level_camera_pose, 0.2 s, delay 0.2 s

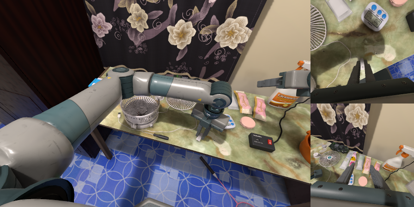R 431 357 413, 3 71 71, 100 0 -5, 60. L 207 588 330, 0 100 0, 80 0 -60, 15. Base. Head 17 48. Camera 614, 0 75 66, 100 0 0
R608589353503571571600500495060 L552647333500600500580500440015 B500500500 E500500

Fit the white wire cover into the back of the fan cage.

L534624338498600497585500447013
